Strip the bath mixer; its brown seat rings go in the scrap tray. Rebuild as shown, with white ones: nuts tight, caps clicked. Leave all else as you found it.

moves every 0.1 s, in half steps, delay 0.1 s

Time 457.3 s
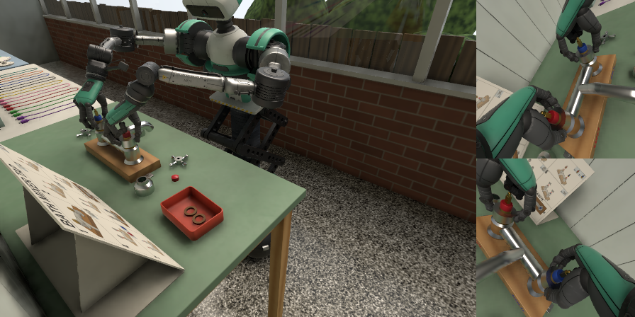C535 R379603461500600499461499408037t515520624i525571625m507572625r490542556l478541551e374559569 L413603433500600500599500511037t514480624i523428625m505429625r490458556l478458551e520570442

R496500501500544500500 L499500504499542498500
R496500501500544500500e509484479 L501500504500544500500
R497500503501544502500 L501500504500544500500
R497500503501546502500 L501500504499544498500
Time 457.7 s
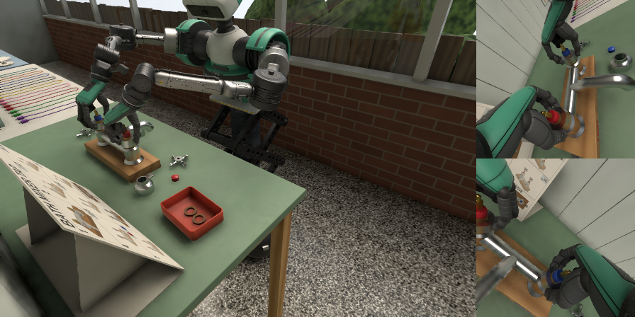C535 R380603461500600499436499423037t513519624i525570625m507572625r490543556l478541551e375556565 L413604433499600500598501481037t516480624i523427625m505430625r490458556l478458551e516573443

R497500503502546499500 L502498506499544498500
R497498503502546499500t508535489 L502500506501544498500
R497498503501536502500 L502500506501536498500t499466489m501514495r500499500
R497498505501526502500t511536488 L502500508499526498500
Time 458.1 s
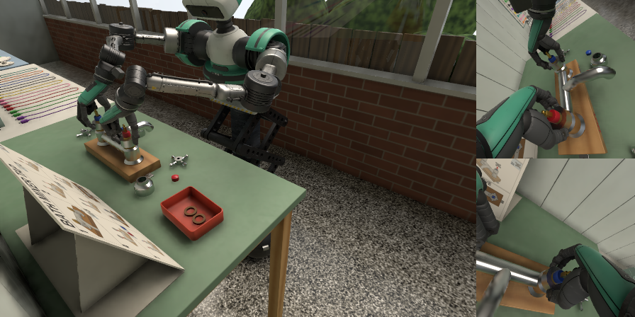C535 R380603461500600499417500444036t510519624i525569625m508573626r490543556l478541551e378555559 L412603433500600500589501455037t520480624i522427625m505430625r490458556l478458551e510573444

R495498505500520500500 L502498508499520498500t496466488
R501498502500494500500t514536488m498481493 L501498504500494500500
Lt494466488
hold
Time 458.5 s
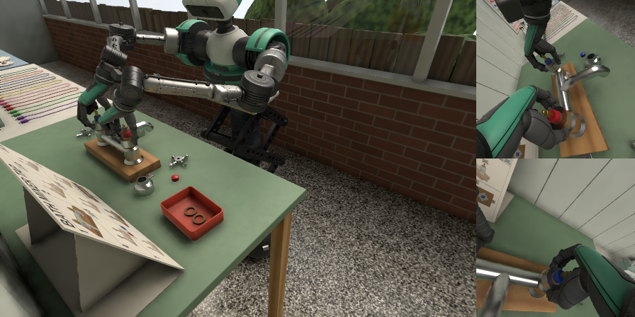C535 R380603461499600499417499444037t512520624i525570625m507573626r490542556l478541551e378556559 L412603433499600500589501455037t518480624i523427625m505430625r490457556l478458551e511574444

R501498502
hold
Rt507519496i498492498m499490497 Lt497482496i500510498m501507498
R501496502t499500500i500499500m500499500 L501496502t500501500i500501500m500501500
Rt500499500i500501500m500501500 Li500499500m500499500
Rt500499500i500501500m500501500 L501496504t500501500i500498500m500498500
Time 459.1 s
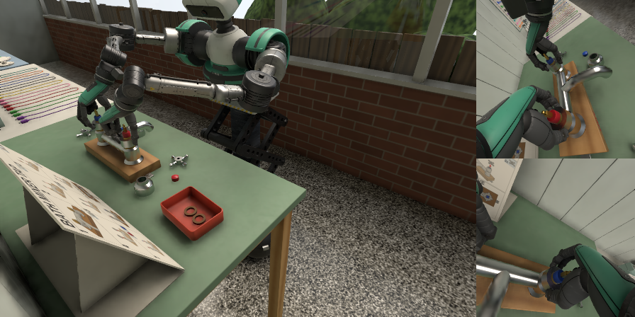C535 R380603461500600499417499444039t512518624i525571625m507574626r490542556l478541551e378556559 L412603433499600500589501455040t518482625i523426626m505430625r490457556l478458551e510574444

R501496504t501499500i500502500m500502500 Lt499501500i500498500m500498500
Rt500498500i500503500m500502500 L501496502t500501500i500497500m500497500
R501486502t501493500i499509500m500508500r500499502l500500502 L500488500t499507500i500492500m500490500r500502503l500501503
R500464500t502490500i498515500m500512499r500498506l500499503 L502474499t498513499i500488500m500486500r500503504
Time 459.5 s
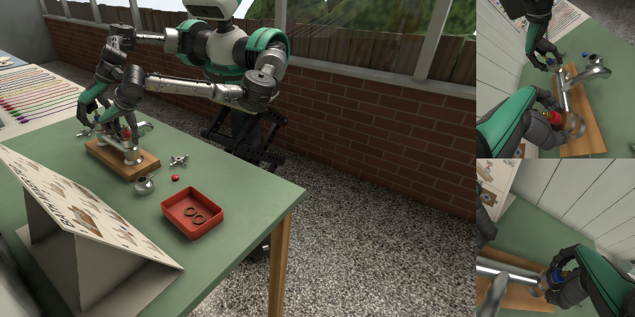C535 R380602461500600499417499445044t512516624i525574625m507577626r490542556l478541551e378555559 L412603433499600500589501455045t518484625i523423626m505426626r490457556l478458551e510573444

R500444500t502490500i499513500m499511499l501498506 L502460499i501489500m501487500r500502506l501502506
R502436501t502494500e508472498 L502454501t498506500i501494500l500501504
R502434501500498500500i500502500r500500502l500500503e508470500 L501452502t499501501l500500503
R501436502500494500500r500500502l500500502e507472502 L500452500r500500502l500500502
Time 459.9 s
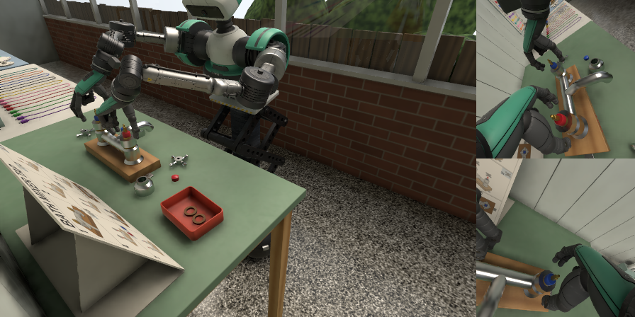C535 R380591461500600499417499445068t514506624i524588625m506589625r490540562l479539557e379550559 L412595433499600500589501454070t516496624i524411626m506412626r490460562l478460556e509570444

R506436507500486500500 L500452500t500499500r500500502
R513438517500474500500r500500502l501499502 L502458499500498500500r500500502
R523452531500466500500r500500502 L504466493500496500500r500500502l501500501
R534478547500462500500 L510478483500492500500
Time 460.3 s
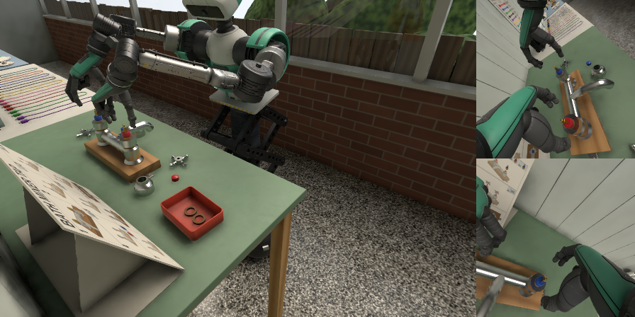C535 R381579463500600499424499434069t515505624i524588625m506589625r490540565l479539559e378547563 L413586433499600500589501455069t515495625i524411626m506412626r490460565l478460558e507566445

R542506553500462500500 L518494468500486500500
R542528553502462499500 L526510451500480500500l500501501
R539544549502462499500e481524559 L531524439500478500500e533504491
R535554544501462498500 L534534436500476500500
